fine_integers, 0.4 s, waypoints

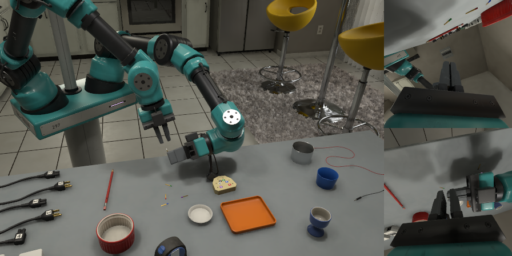R 678 -27 928, 26 12 -96, 44 87 22, 12. L 725 -34 879, -43 -87 -23, 67 -48 57, 1. Camera 1306 -514 1451, -61 59 -53, 69 72 1
67792,-2717,92759,6978,28201,2576,1168,72513,-3360,87943,18609,4609,-9860,110

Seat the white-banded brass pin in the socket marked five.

67891,-3116,91629,6707,28215,2595,1168,72517,-3380,87947,18614,4613,-9861,17
